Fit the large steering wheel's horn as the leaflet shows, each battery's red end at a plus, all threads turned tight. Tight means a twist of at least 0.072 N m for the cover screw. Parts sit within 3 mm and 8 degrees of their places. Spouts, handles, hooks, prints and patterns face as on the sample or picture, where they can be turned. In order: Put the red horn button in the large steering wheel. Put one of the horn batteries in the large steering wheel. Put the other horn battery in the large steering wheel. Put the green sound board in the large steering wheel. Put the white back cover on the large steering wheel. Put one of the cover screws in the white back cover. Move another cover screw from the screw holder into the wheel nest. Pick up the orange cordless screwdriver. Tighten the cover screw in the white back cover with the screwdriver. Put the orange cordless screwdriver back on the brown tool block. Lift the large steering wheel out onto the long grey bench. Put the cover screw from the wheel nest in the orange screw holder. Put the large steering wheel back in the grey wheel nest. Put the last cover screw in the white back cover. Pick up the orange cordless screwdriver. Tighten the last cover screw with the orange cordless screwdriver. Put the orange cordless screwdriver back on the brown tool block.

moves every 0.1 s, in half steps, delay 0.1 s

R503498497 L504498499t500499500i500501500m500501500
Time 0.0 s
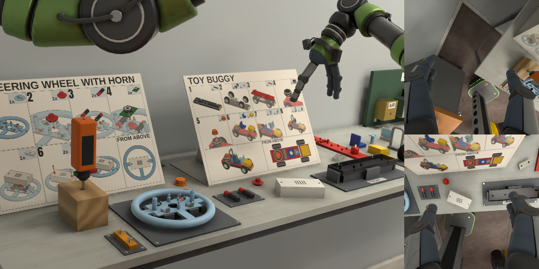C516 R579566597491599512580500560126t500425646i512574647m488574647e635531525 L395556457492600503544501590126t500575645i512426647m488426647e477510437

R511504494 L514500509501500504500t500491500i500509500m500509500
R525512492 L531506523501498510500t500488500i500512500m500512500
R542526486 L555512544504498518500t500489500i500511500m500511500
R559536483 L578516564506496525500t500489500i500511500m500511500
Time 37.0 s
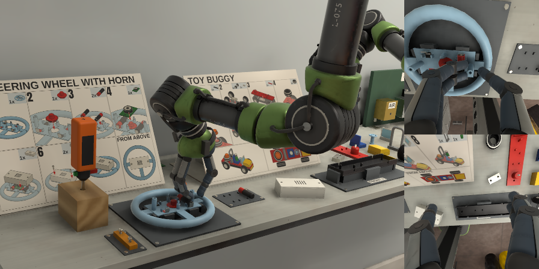C516 R602578629491599512580500560126t500425646i512574647m488574647e649540553 L504615537499600500583501556018t500520646i512486645m488486644e557553474

Lm500492504
Li500491504m500491504
Lm500490504
Li500490504m500489504
Li500489504m500488505
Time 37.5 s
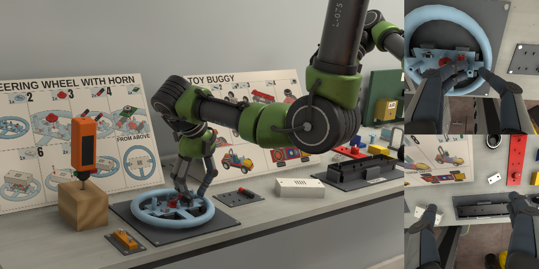C516 R602578629491599512580500560126t500425646i512574647m488574647e649540553 L504615538499600500583501556018t500520646i512485645m488486645e557553474

L500508494i500488504m500487505
L500494494i500488504m500487505
L500474494i500487504m500486504
L501450496
L513436504i500491502m500489502
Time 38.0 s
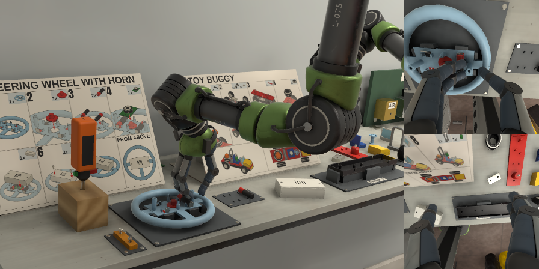C516 R602579629491599512580500560126t500425646i512574647m488574647e649540553 L504614538499600500583501556023t500520646i512479648m488480648e558553474

L532432518i500503499m500502499
L556442537i500507497m500507497
L576458554i500508497m500509497
L593474565
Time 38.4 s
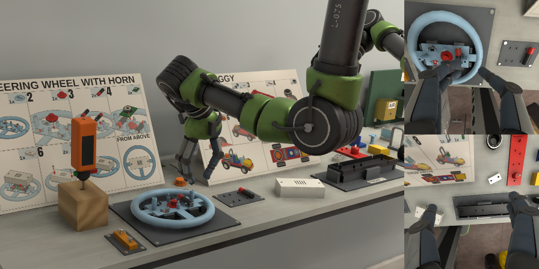C516 R601578629491599512580500560126t500425646i512574647m488574647e649540553 L508604540499600500583500556028t500520646i512475649m488475649e559553473

L603488572
L604500574
L600512572i500501500
L588526562
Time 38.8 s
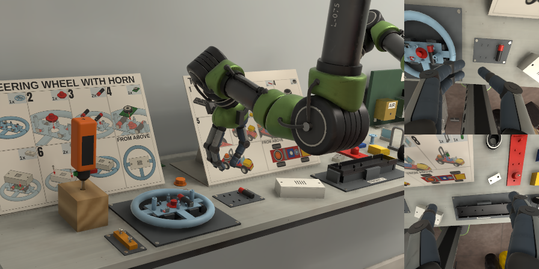C516 R601578629491599512580500560126t500425646i512574647m488574647e649540553 L524601552499600499583501556023t500520646i512480647m488480647e560553472

L572536550
L548544534
L527544518
L511534506
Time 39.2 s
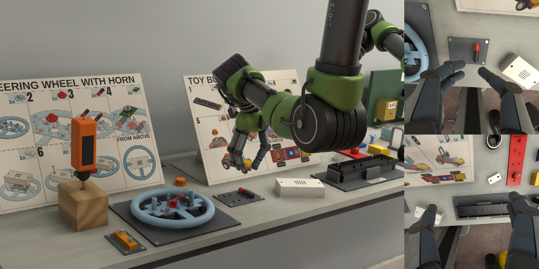C516 R601578629491599512580500560126t500425646i512574647m488574647e649540553 L537606562499600500583501556023t500520646i512480647m488480647e559553473

L504520501
L501508499
hold
hold
